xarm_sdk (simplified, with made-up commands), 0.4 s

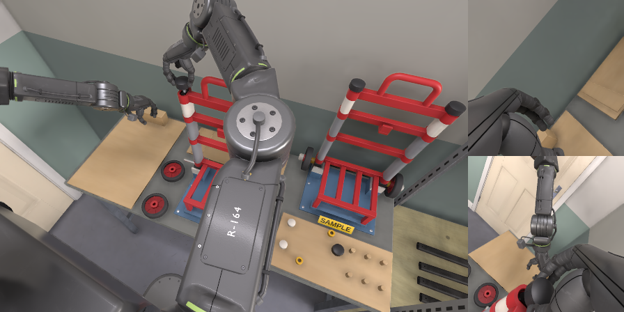R 555 137 472, -1 -1 -100, -18 98 -1, 28, tips 14 18 105, 20 58 105, 5 59 105, -8 36 47, -18 35 42. L 562 336 228, 2 4 -100, -100 6 -2, 29, tips 12 -18 105, 20 -60 105, 6 -61 106, -8 -34 55, -18 -33 50. Base. Camera 162 -223 890, 50 27 -83, 47 -88 0
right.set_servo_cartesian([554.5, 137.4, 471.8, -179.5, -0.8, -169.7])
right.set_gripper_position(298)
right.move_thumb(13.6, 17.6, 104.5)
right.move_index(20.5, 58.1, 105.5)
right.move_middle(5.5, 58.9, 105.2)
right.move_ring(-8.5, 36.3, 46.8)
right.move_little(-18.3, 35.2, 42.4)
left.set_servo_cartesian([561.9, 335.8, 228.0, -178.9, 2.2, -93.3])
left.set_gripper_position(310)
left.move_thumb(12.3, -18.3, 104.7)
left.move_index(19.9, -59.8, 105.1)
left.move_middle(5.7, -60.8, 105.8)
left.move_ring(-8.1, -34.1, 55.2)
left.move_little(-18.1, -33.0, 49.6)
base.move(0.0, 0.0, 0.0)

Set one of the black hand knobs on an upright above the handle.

right.set_servo_cartesian([554.5, 134.5, 471.1, -179.5, -0.8, -169.7])
right.set_gripper_position(143)
right.move_thumb(14.0, 35.7, 100.3)
right.move_index(19.2, 49.9, 103.3)
right.move_middle(5.2, 50.5, 102.2)
right.move_ring(-8.7, 35.7, 46.4)
right.move_little(-17.7, 34.4, 43.0)
left.set_servo_cartesian([562.1, 332.6, 228.0, -178.9, 2.2, -93.3])
left.set_gripper_position(311)
left.move_thumb(12.2, -18.4, 104.7)
left.move_index(19.2, -59.1, 105.1)
left.move_middle(5.6, -60.3, 105.7)
left.move_ring(-8.2, -34.3, 55.1)
left.move_little(-18.0, -33.0, 49.6)
